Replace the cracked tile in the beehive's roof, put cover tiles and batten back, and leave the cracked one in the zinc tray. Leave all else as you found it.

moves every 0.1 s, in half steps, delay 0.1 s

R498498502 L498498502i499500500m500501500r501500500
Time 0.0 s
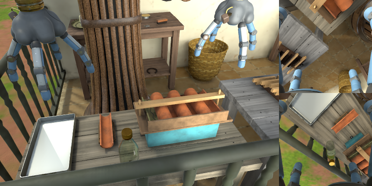C537 R434578384500600500599500515195t500390679i609500679m500609679r391500679e476513479 L580586430500600500401500485195t500610679i610500679m500390679r390500679e533548518

R502500502t500506500i494500500m500494500r506500500 L498498502500502500500t500494500i494500500m500506500r506500500
R509502504500498500500t500512500i489500500m500489500r511500500 L499498504500504500500t500488500i489500500m500512500r512500500
R523508508498494500500t500511500i489500500m500489500r511500500 L503500505500510498500t500489500i489500500m500511500r511500500
R539512511498490500500t500508500i489500500m500489500r511500500 L505502505500518498500t500491500i489500500m500511500r511500500
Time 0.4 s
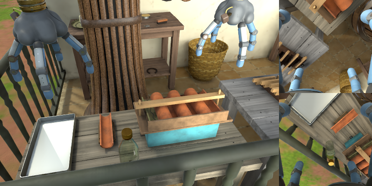C537 R436578384500600500599500516181t500400679i601500679m500601679r399500679e476514480 L580586431500600500401500487181t500601679i601500679m500400679r400500679e533548518

R554516514498488500500t500506500i489500500m500489500r511500500e511502527 L507502507500524498500t500494500i489500500m500511500r511500500
R568520517498484500500t500505500i489500500m500489500r511500500e514502531 L509502508500528498500t500495500i489500500m500511500r511500500
R576522518498482500500t500506500i489500500m500489500r511500500e514504535 L509504508500530498500t500494500i489500500m500511500r511500500
R578524519498482500500t500507500i489500500m500489500r511500500e509506536 L509504508500532498500t500493500i489500500m500511500r511500500
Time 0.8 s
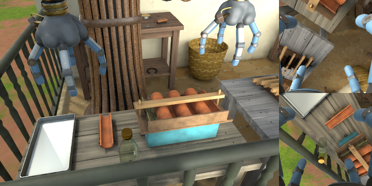C537 R449582387500600499596501527160t500408679i587500679m500587679r413500679e479515487 L582587432501600501400501507159t500592679i587500679m500413679r413500679e534548519

R580524519498482500500t500508500i489500500m500489500r511500500e508504534 L511502508498532498500t500492500i489500500m500511500r511500500
R578524519498482500500t500508500i489500500m500489500r511500500e508504532 L511502506498532498500t500492500i489500500m500511500r511500500
R578524519498482500500t500509500i489500500m500489500r511500500e509502528 L509504508500532498500t500491500i488500500m500512500r512500500
R580524519498482500500t500509500i489500500m500489500r511500500e507502526 L509504508501532496500t500491500i488500500m500512500r512500500
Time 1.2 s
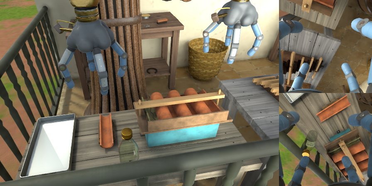C537 R467588390499600497592502540136t500418679i574500679m500574679r426500679e481516495 L585589433503600500405502531136t500582679i574500679m500426679r426500679e534549520

R582524520498482500500t500509500i488500500m500488500r512500500e506500523 L511502508501532496500t500491500i488500500m500512500r512500500
R580524519498482500500t500509500i488500500m500488500r512500500e506498520 L511502508500532498500t500491500i488500500m500512500r512500500
R578524519496482499500t500510500i488500500m500488500r512500500e505498515 L511504508500530498500t500489500i488500500m500512500r512500500
R578524519496482499500t500511500i487500500m500487500r513500500e506498513 L509504508501530496500t500488500i489500500m500511500r511500500
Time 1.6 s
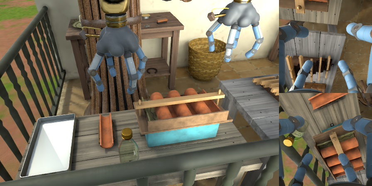C537 R487594395499600495585503553107t500431679i558500679m500558679r442500679e483516502 L588590434504600499417504556106t500568679i557500679m500443679r443500679e534549521

R580522519498480500500t500512500i487500500m500487500r513500500e506496509 L509504508501532496500t500488500i494500500m500506500r506500500
R580522519498480500500t500512500i487500500m500487500r513500500e505496505 L511504508500532498500t500487500i496500500m500504500r504500500
R580524519498482498500t500513500i493500500m500493500r507500500e506494503 L511504508500532498500t500498499i496500499m500504499r504500499
R580524519496482497500t500513499i494500499m500494499r506500499e506492499 L511502508500532498500t500495498i490500497m500510497r510500497
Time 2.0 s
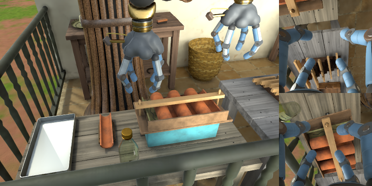C537 R503599398499600494577504564080t500445679i545500679m500545679r455500679e484516504 L591591436506600498431505572085t500554679i551500679m500449679r449500679e534549522

R578524519496482499500t500513499i495500499m500496499r505500499e507492495 L509502508500532498500t500496500i499500500m500501500r501500500
R578522519498482500500t500502499i494500498m500494498r506500498e508490489 L509504508500532498500t500494499i495500499m500505499r505500499
R578524519498482498500t500504498i488500496m500488496r512500496e507488485 L511504508501530496500t500500501i505500501m500495501r495500501
R576526518496482497500t500504501i500500501m500499501r500500501e505488483 L511502508499530496500t500499500i501500500m500499500r499500500
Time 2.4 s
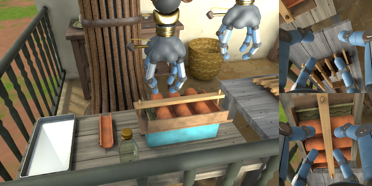C537 R523606402500600493566505575060t500456678i536500677m500536677r464500677e486514503 L594592437507600497453506588076t500550678i546500678m500455678r455500678e534549524

R562528516496484499500t500504500i498500500m500498500r502500500e504490478 L509502508498528498500t500500501i504500501m500496501r496500501
R545532510498490500500t500508498i492500497m500492497r508500497 L507502507500524498500
R526530505498494498500t500499500i502500501m500503501r498500501 L505500505500518498500
R508522501t500499501i506500502r494500502 L502500502500512498500
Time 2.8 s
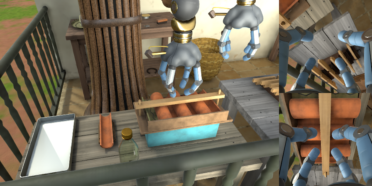C537 R534612404500600492560506580048t500464677i531500676m500531676r469500676e486512499 L596593438507600496470506595079t500550679i549500679m500451679r451500679e533550525

R500512502 L500500502500506500500m500499500r499500500
hold
hold
Rm500501500
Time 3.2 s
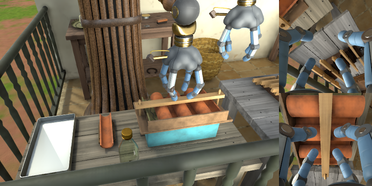C537 R535615404501600491559506580058t500461679i539500679m500538679r461500679e485513498 L596594438507600496474506596080t500550679i549500679m500451679r451500679e533550525

hold
R496498501 L498496502
R493496503 L495494503
R495496503
hold
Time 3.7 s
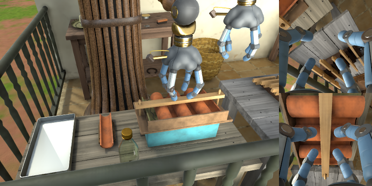C537 R534614404502600491559506580058t500461679i539500679m500539679r461500679e485513499 L596593438507600496473506596080t500550679i549500679m500450679r450500679e533550525

hold
hold
R502504502
R508510501502502500500
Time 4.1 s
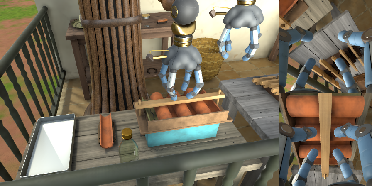C537 R534615404502600491559506580058t500461679i539500679m500539679r461500679e485513498 L596593438507600496473506596080t500550679i549500679m500450679r450500679e533550525

R506514501
R502518500
R500520500
R498518500
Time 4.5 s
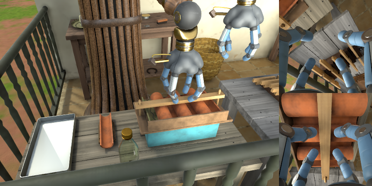C537 R536619404501600492560506580058t500461679i539500679m500539679r461500679e485512495 L596593438507600496473506596080t500550679i549500679m500450679r450500679e533550525

R498516500
R498514502
R498508502
hold
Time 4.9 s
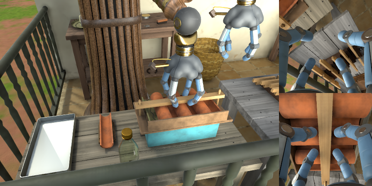C537 R536623404501600492560506580058t500461679i539500679m500539679r461500679e483512491 L596593438507600496473506596080t500550679i549500679m500450679r450500679e533550525

hold
Rt500502500i498500500m500497500r502500500
Rt500505500i495500500m500495500r505500500
hold
Rt500505500i495500500m500495500r505500500
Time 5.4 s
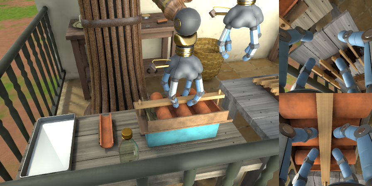C537 R536623404501600492560506580052t500464679i536500679m500536679r464500679e483512491 L596593438507600496473506596080t500550679i549500679m500450679r450500679e533550525

Rt500505500i495500500m500495500r505500500
Rt500505500i495500500m500495500r505500500
Rt500505500i495500500m500495500r505500500
Rt500499500i499500500m500499500r505500500
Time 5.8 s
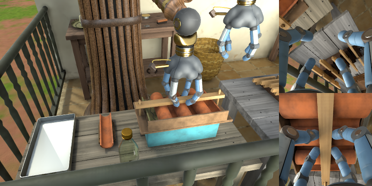C537 R536623404501600492560506580042t500470679i531500679m500531679r469500679e483512491 L596593438507600496473506596080t500550679i549500679m500450679r450500679e533550525

Rt500503499i495500498m500494498r505500498
Rt500508496i488499494m499487494r511500494
Rt500514494i481499491m499481491r517501491
Rt500513493i482499491m498482490r517502491
R497494504t500512494i483498492m497483492r515503493
